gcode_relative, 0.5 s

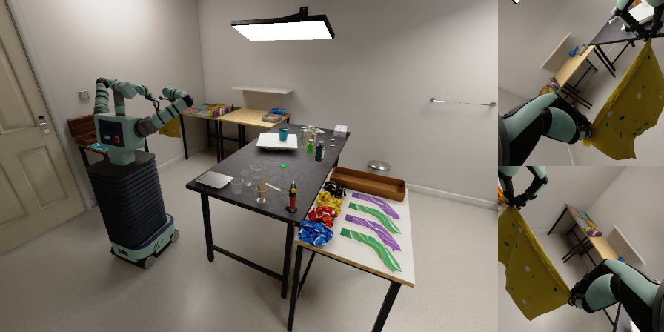R 510 -98 1132, 0 0 -100, 98 21 0, 0, tips 12 29 105, 18 39 105, 4 41 105. L 509 106 1131, 0 0 -100, -98 20 0, 0, tips 12 -33 105, 18 -41 105, 4 -39 106. Base. Camera -1066 -1475 1615, 82 36 -45, 40 -92 0

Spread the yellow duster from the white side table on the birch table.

T1 G91 G1 X-0.4 Y-0.5 Z0.2 A0.0 B0.0 C0.0 S0.4
T2 G91 G1 X-0.1 Y-0.3 Z0.1
M100 (base) 95.6 -11.2 -0.4
